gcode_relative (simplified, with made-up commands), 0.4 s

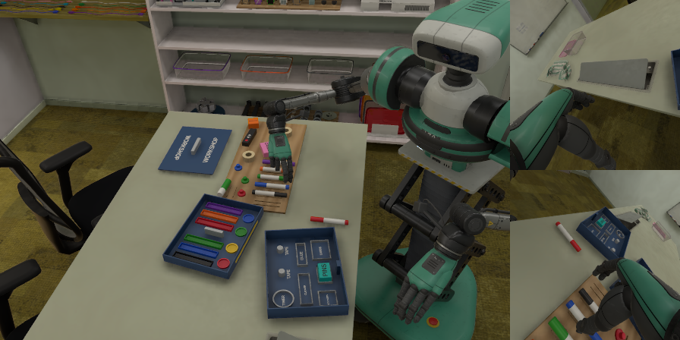R 360 -384 104, 0 0 -100, 51 86 0, 83, tips 15 -2 125, 24 96 126, 7 96 126, -10 40 66, -22 39 60. L 552 294 246, 1 0 -100, -100 0 -1, 96, tips 15 12 123, 21 -106 124, 4 -106 125, -13 -107 122, -28 -104 102. Base. Camera 1216 642 1196, -45 -63 -63, -78 62 -6

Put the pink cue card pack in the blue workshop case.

T1 G91 G1 X-39.7 Y-88.3 Z0.1 A0.2 B0.2 C1.5 S82.8
